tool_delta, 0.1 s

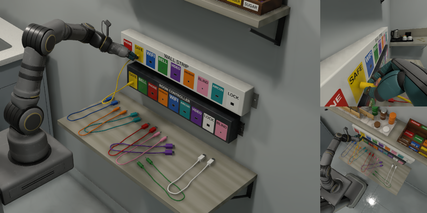R -75 859 1653, 59 62 52, 66 1 -75, 1, tips 13 30 104, 15 49 106, 6 38 53. Base. Camera 1139, 2 55 83, 100 -3 0

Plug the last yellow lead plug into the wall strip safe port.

R501499502500500500499t505517493i502481491m500500500 B500500500
